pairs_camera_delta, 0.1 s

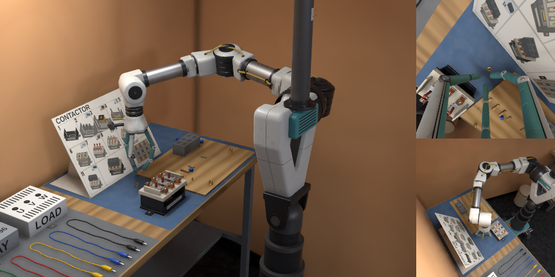R -245 103 2104, 1 92 40, 25 -39 88, 25, tips 0 -19 199, 16 9 199, -16 10 199. Base. Camera 1886, 2 -91 -42

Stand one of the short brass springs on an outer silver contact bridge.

position x=-9 y=+31 z=+25 rotation rx=+1.3 ry=+5.3 rz=+4.1 thumb thumb_x=+0 thumb_y=+0 thumb_z=+0 index index_x=+0 index_y=+0 index_z=+0 middle middle_x=+0 middle_y=+0 middle_z=+0 | base forward=+0 left=+0 turn_left=+0.0
